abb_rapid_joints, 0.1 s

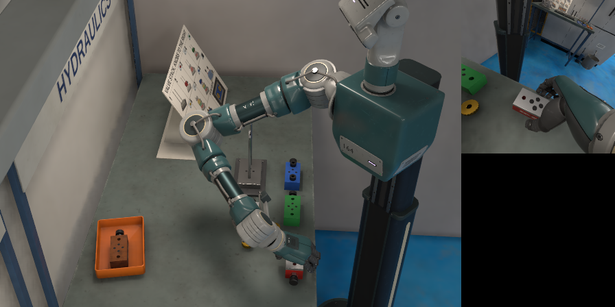R joints 61 37 -96 111 101 -74 -62, 259 -35 38, -21 -22 -95, -72 69 0, 66, tips 15 6 125, 21 87 126, 4 87 126, -12 88 122, -28 89 109. Torso joints 796. Base. Camera 1114 731 1334, -49 -59 -64, -76 65 -1
MoveAbsJ [61.5,37.0,-96.3,111.4,101.2,-73.5,-61.7], vmax, fine, tool0;
g_MoveTo 66.3;
Set_thumb [15.4,5.8,124.9];
Set_index [20.6,87.1,125.6];
Set_middle [4.5,87.0,125.8];
Set_ring [-12.3,87.6,121.7];
Set_little [-27.6,89.4,109.1];
Set_torso [795.8];
Set_base [0.0,0.0,0.0];

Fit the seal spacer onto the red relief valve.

MoveAbsJ [61.7,31.7,-97.6,103.9,105.7,-79.5,-59.2], vmax, fine, tool0;
g_MoveTo 66.6;
Set_thumb [15.5,5.6,124.8];
Set_index [20.6,87.4,125.6];
Set_middle [4.5,87.3,125.8];
Set_ring [-12.2,87.8,121.7];
Set_little [-27.5,89.1,109.1];
Set_base [-0.1,0.0,0.0];
